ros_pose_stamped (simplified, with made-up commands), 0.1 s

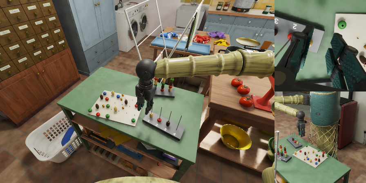R 584 -39 154, 0 -1 -100, 54 84 -1, 33. Base. Head 0 43. Camera 134 -1 680, 74 0 -68, 0 -100 0
pose: {position: {x: 0.5842, y: -0.0386, z: 0.1536}, orientation: {x: -0.280, y: -0.960, z: 0.004, w: 0.000}}
gripper: {position: 0.0330}
base: {forward: 0.0000, left: 0.0000, turn_left: 0.000}
head: {pan: 0.001, tilt: 0.743}

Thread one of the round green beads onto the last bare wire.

pose: {position: {x: 0.5896, y: -0.0039, z: 0.1183}, orientation: {x: -0.281, y: -0.960, z: 0.001, w: -0.001}}
